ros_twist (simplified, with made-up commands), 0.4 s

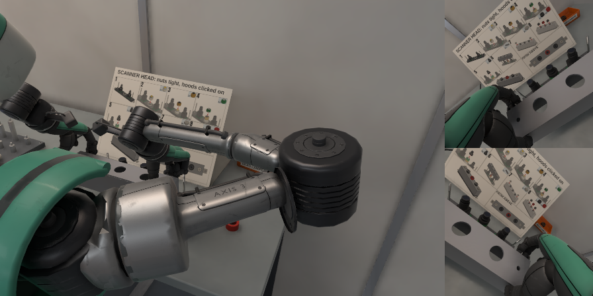R 409 -122 133, 0 -1 -100, 100 2 0, 52, tips 15 12 125, 24 79 125, 6 79 125, -10 40 59, -21 40 54. L 407 124 132, 0 0 -100, -100 0 0, 52, tips 15 -14 124, 24 -81 126, 6 -81 125, -10 -41 58, -21 -40 52. Base. Camera -133 -456 598, 82 30 -50, 37 -93 5

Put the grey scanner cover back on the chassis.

right_twist: {linear: {x: 0.165, y: 0.000, z: 0.083}, angular: {x: 0.00, y: 0.00, z: -0.02}}
right_gripper: {position: 0.038}
right_thumb: {thumb_x: 0.000, thumb_y: 0.000, thumb_z: 0.000}
right_index: {index_x: 0.000, index_y: 0.000, index_z: 0.000}
right_middle: {middle_x: 0.000, middle_y: 0.000, middle_z: 0.000}
right_ring: {ring_x: 0.000, ring_y: 0.000, ring_z: 0.000}
right_little: {little_x: -0.001, little_y: 0.003, little_z: -0.002}
left_twist: {linear: {x: 0.162, y: 0.000, z: 0.083}, angular: {x: 0.00, y: 0.00, z: 0.00}}
left_gripper: {position: 0.037}
left_thumb: {thumb_x: 0.000, thumb_y: 0.000, thumb_z: 0.000}
left_index: {index_x: 0.000, index_y: 0.000, index_z: 0.000}
left_middle: {middle_x: 0.000, middle_y: 0.000, middle_z: 0.000}
left_ring: {ring_x: -0.002, ring_y: -0.004, ring_z: -0.004}
left_little: {little_x: 0.000, little_y: 0.000, little_z: 0.000}
cmd_vel: {linear: {x: 0.000, y: 0.000}, angular: {z: 0.000}}
